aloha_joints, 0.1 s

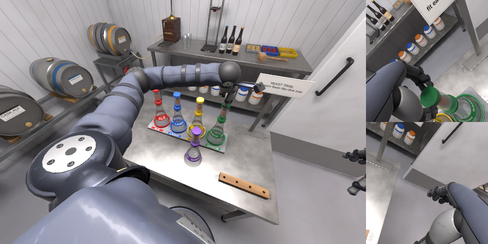R joints 90 64 -78 125 -115 82 -119, 499 -239 342, 0 0 -100, 100 0 0, 96, tips 15 -12 123, 21 106 124, 4 106 125, -13 107 122, -28 104 102. L joints 83 42 -78 105 52 -85 69, 594 170 303, 0 0 -100, -99 -14 0, 32, tips 13 -23 124, 24 -69 125, 6 -70 125, -10 -43 56, -22 -42 51. Torso joints 757. Head 39 48. Camera 111 49 686, 52 42 -75, 63 -78 0
[1.453, 0.734, -1.356, 1.831, 0.915, -1.488, 1.199, 0.33, 0.013, -0.023, 0.124, 0.024, -0.069, 0.125, 0.006, -0.070, 0.125, -0.010, -0.043, 0.056, -0.022, -0.042, 0.051, 1.567, 1.118, -1.357, 2.184, -2.015, 1.426, -2.073, 1.00, 0.015, -0.012, 0.123, 0.021, 0.106, 0.124, 0.004, 0.106, 0.125, -0.013, 0.107, 0.122, -0.028, 0.104, 0.102, 0.757, 0.679, 0.846]

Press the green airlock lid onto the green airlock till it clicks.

[1.437, 0.739, -1.361, 1.836, 0.901, -1.478, 1.206, 0.17, 0.018, -0.061, 0.110, 0.021, -0.051, 0.119, 0.005, -0.050, 0.117, -0.011, -0.043, 0.056, -0.021, -0.041, 0.052, 1.567, 1.117, -1.357, 2.184, -2.015, 1.427, -2.073, 1.00, 0.015, -0.012, 0.123, 0.021, 0.106, 0.124, 0.004, 0.106, 0.125, -0.013, 0.107, 0.122, -0.028, 0.104, 0.102, 0.757, 0.682, 0.845]
